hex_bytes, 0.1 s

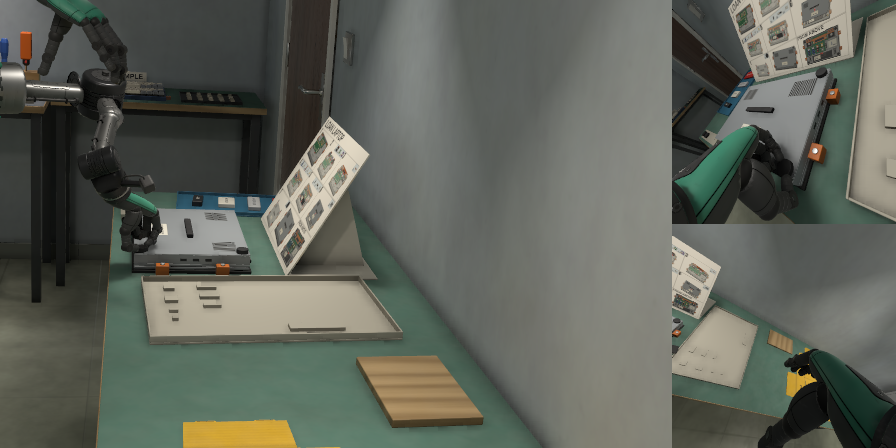R -373 216 1495, 0 100 0, 100 0 -6, 96, tips 15 -12 123, 21 106 124, 4 106 125, -13 107 122, -28 104 102. L -343 618 1859, 0 100 0, -50 0 -87, 11, tips 18 -29 107, 17 -65 108, 7 -44 74, -10 -40 66, -21 -39 60. Base. Camera 658, 2 27 96, 100 -8 0

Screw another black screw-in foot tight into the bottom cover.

8008008008008008000008008008008008008008008008008008008008008008008008008007FD81F929FFF8007C57E47FD8337E58008007E68027FD7DE8048017E2800800800
